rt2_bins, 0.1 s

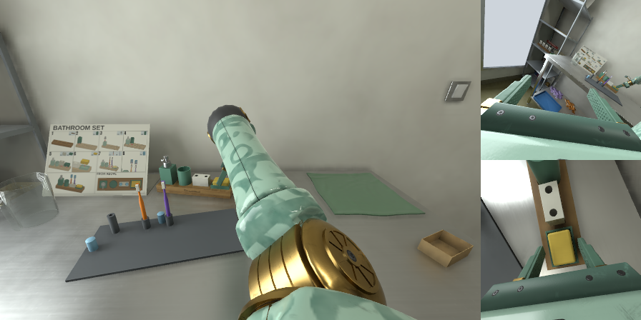R 377 -751 70, 42 5 -90, 12 -99 0, 64. L 365 380 193, 74 -66 -12, -62 -74 26, 110. Base. Head -75 23. Camera 118 -90 444, 24 -89 -38, -96 -26 0

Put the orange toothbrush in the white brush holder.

0 131 133 138 128 128 122 106 128 128 128 128 128 128 0 128 128 128 128 128
